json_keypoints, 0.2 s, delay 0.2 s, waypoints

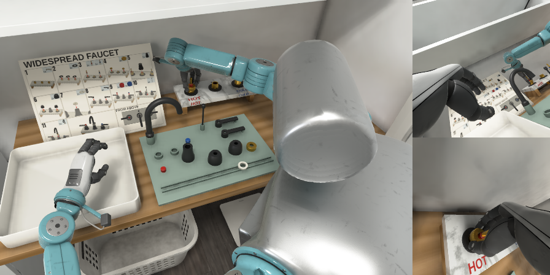R 665 -375 90, 0 -1 -100, 12 -99 1, 28, tips 16 25 124, 22 67 125, 4 69 125. L 589 109 148, 35 -78 -52, -37 39 -84, 40, tips 15 -19 124, 21 -75 125, 4 -74 125. Base. Camera 81 375 709, 40 -60 -69, -82 -57 2
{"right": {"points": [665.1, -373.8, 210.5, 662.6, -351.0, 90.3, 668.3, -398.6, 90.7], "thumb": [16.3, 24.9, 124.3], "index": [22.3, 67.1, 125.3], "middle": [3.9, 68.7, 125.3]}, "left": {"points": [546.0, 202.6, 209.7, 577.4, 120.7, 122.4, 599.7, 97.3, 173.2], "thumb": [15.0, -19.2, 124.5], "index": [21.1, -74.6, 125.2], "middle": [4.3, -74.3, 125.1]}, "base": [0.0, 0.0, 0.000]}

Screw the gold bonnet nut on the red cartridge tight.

{"right": {"points": [663.7, -373.3, 210.7, 647.8, -351.5, 90.7, 679.8, -395.4, 90.8], "thumb": [16.1, 21.5, 124.5], "index": [22.4, 69.9, 125.5], "middle": [3.9, 72.7, 125.3]}, "left": {"points": [544.8, 201.5, 210.8, 576.5, 120.6, 122.7, 599.3, 96.9, 173.3], "thumb": [15.3, -17.8, 124.5], "index": [21.0, -74.6, 125.6], "middle": [4.2, -74.4, 125.4]}, "base": [-0.2, 0.1, -0.001]}
